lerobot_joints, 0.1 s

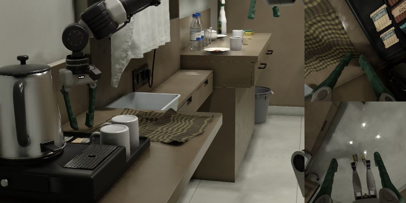R joints 160 -2 -109 94 -67 35 -173, 512 23 1010, 0 0 -100, 0 -100 0, 124. L joints -12 97 -52 35 18 59 111, 152 992 779, 0 -1 -100, -2 100 -1, 27. Torso joints 335. Camera -1189 1466 1182, 86 -45 -24, -47 -88 -3
{"right_j1.pos": 160.5, "right_j2.pos": -2.4, "right_j3.pos": -109.0, "right_j4.pos": 94.0, "right_j5.pos": -66.6, "right_j6.pos": 34.6, "right_j7.pos": -172.5, "right_grip.pos": 100, "left_j1.pos": -11.9, "left_j2.pos": 96.8, "left_j3.pos": -52.2, "left_j4.pos": 34.9, "left_j5.pos": 17.7, "left_j6.pos": 59.3, "left_j7.pos": 110.7, "left_grip.pos": 22, "t1.pos": 335.4}

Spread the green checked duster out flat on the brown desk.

{"right_j1.pos": 160.5, "right_j2.pos": -2.4, "right_j3.pos": -109.0, "right_j4.pos": 94.0, "right_j5.pos": -66.6, "right_j6.pos": 34.6, "right_j7.pos": -172.5, "right_grip.pos": 100, "left_j1.pos": -13.4, "left_j2.pos": 97.2, "left_j3.pos": -47.8, "left_j4.pos": 35.0, "left_j5.pos": 11.1, "left_j6.pos": 59.9, "left_j7.pos": 114.6, "left_grip.pos": 24, "t1.pos": 335.4}
